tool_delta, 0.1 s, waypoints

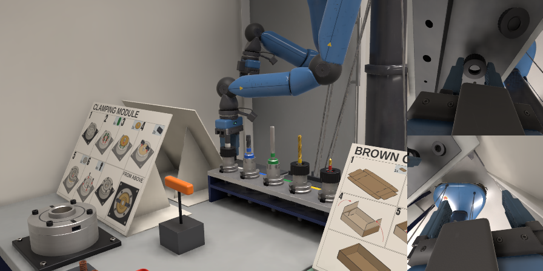R 152 193 1679, -18 98 -4, -24 -1 97, 94. L 73 374 1458, 0 100 0, 66 0 75, 40. Base. Camera 427, -1 21 98, 100 5 0

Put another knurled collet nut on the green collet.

R499500499499500500500 L456466460501500440460 B500500500
